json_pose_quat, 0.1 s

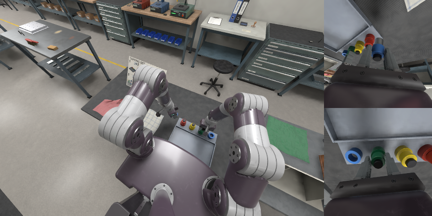R 419 -79 66, 0 0 -100, -20 98 0, 41. L 382 154 151, 28 -26 -93, 69 73 0, 36. Base. Camera 3 36 854, 46 27 -85, 51 -86 0
{"right": {"position": [0.419, -0.079, 0.066], "rotation": [0.002, 0.100, -0.995, 0.000], "gripper": 0.041}, "left": {"position": [0.382, 0.154, 0.151], "rotation": [0.180, 0.361, 0.912, -0.071], "gripper": 0.036}, "base": [0.000, 0.000, 0.000]}

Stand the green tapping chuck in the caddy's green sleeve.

{"right": {"position": [0.418, -0.079, 0.065], "gripper": 0.064}, "left": {"position": [0.382, 0.154, 0.152], "rotation": [0.180, 0.361, 0.912, -0.072], "gripper": 0.024}}
